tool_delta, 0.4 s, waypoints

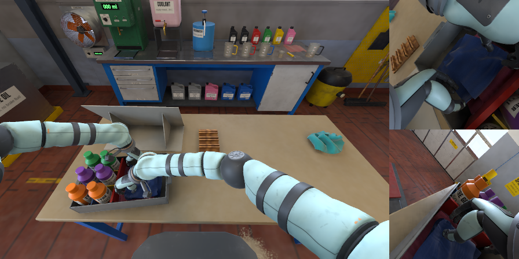R -267 602 229, -12 99 -1, -99 -13 -9, 26, tips 13 20 104, 18 58 105, 3 59 106. L -276 602 349, -46 89 -4, -88 -46 -7, 25, tips 13 -21 104, 18 -58 105, 4 -58 105. Base. Head 0 45. Camera 1504, 0 72 69, 100 0 0

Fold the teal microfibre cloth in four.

R499495469504500500501t500500500i500502500m500500500 L500506471504500499503t500502500i500498500m500498500 B500500500
